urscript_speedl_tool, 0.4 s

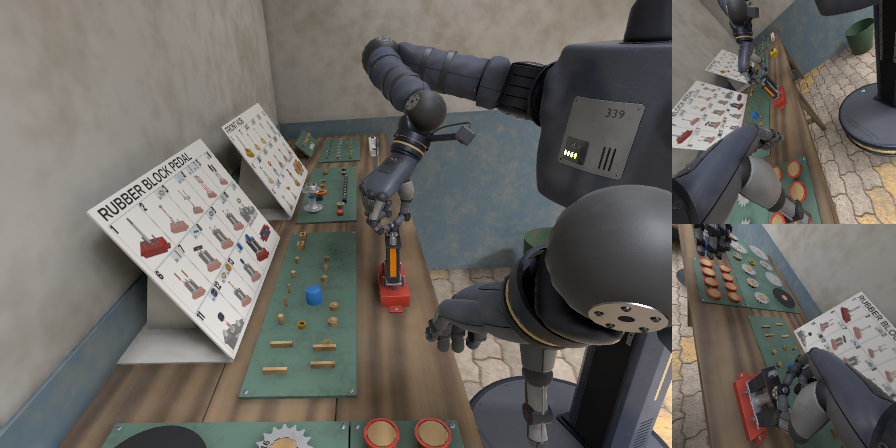R 76 322 647, 0 100 0, -80 0 -61, 6, tips 17 32 107, 18 60 108, 6 44 68, -10 41 61, -21 40 55. L 133 306 282, -1 100 0, 20 0 -98, 96, tips 15 12 123, 21 -106 124, 4 -106 125, -13 -107 122, -28 -104 102. Base. Camera 447, -3 42 91, 100 7 0

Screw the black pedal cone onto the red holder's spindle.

speedl(in_tool([0.000, 0.000, 0.010, 0.00, 0.00, 0.00]), a=5) # right
rq_move(249) # right
set_thumb([0.003, 0.003, -0.002]) # right
set_index([0.003, -0.001, 0.000]) # right
set_middle([0.000, 0.000, -0.003]) # right
set_ring([-0.002, 0.000, -0.003]) # right
set_little([-0.003, 0.001, -0.001]) # right
speedl(in_tool([0.000, 0.000, 0.000, 0.00, 0.00, 0.00]), a=5) # left
rq_move(0) # left
set_thumb([0.000, 0.000, 0.000]) # left
set_index([0.000, 0.000, 0.000]) # left
set_middle([0.000, 0.000, 0.000]) # left
set_ring([0.000, 0.000, 0.000]) # left
set_little([0.000, 0.000, 0.000]) # left
set_base([0.000, 0.000, 0.000])
